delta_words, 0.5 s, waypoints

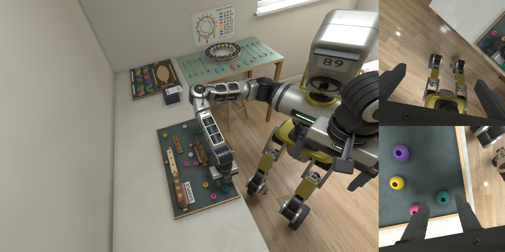R 38 813 406, 0 100 1, 96 0 27, 42. L 248 425 228, 0 100 0, -67 0 74, 110. Base. Camera 891, -11 72 69, 99 15 0

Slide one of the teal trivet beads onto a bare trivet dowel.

R right 4 down 14 near 11 tipnear 1 L away 1 B500500500
